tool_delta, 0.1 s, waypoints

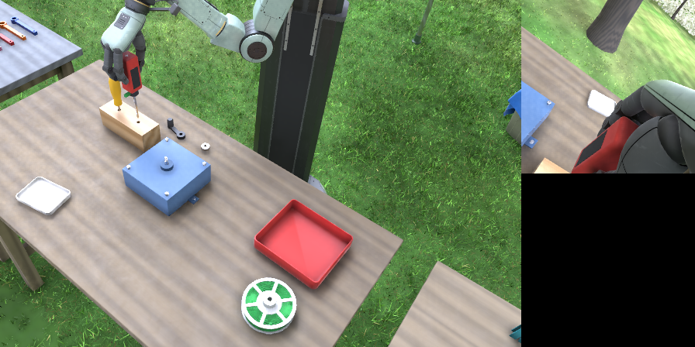R -302 771 1050, 0 100 -2, -61 -1 -79, 35, tips 18 28 148, 31 83 150, 7 83 150, -14 52 68. Camera 1021, 6 74 67, 100 -7 0

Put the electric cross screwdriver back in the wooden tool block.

R499500519500500500485t504538487i498480494m500480492r500500500
